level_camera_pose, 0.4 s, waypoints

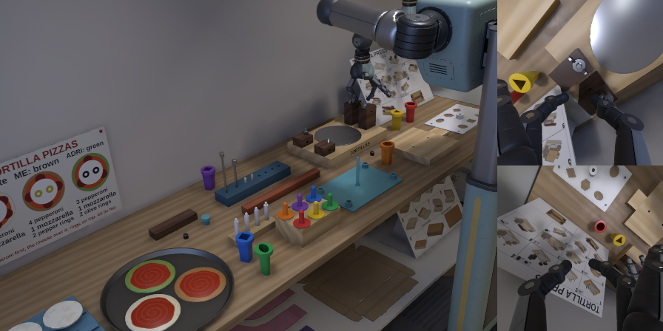R 606 627 2172, 0 100 0, -15 0 -99, 25, tips 0 -22 144, 23 101 131, 0 21 146, -23 98 133. L 393 792 2006, 2 100 1, -100 2 6, 32, tips 0 24 145, 23 -103 129, 0 -25 147, -23 -103 129. Base. Camera 949, -4 47 88, 100 8 0
R652657793500600500485500401025t500500500i500500500m500500500r500500500 L598698751502600501400502506032t500500500i500500500m500500500r500500500 B500500500

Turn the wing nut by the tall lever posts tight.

R652657793500600500485500401026i500503498r500505495 L592698748502600501400502506032t500499499r500501501
